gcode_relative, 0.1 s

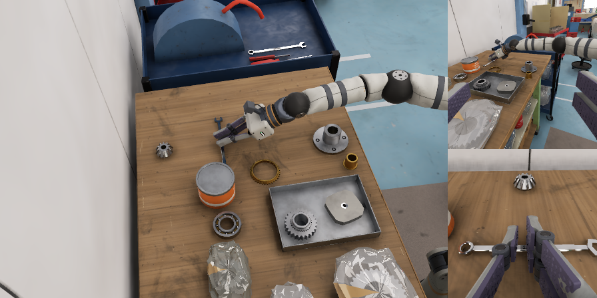R 766 -369 884, 88 -4 -47, -4 -100 0, 10. L 291 158 1081, 38 -91 -12, -92 -38 -4, 120. Camera 814 398 1840, -4 -61 -79, -99 14 -6

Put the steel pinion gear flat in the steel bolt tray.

T1 G91 G1 X-1.5 Y-1.4 Z-0.3
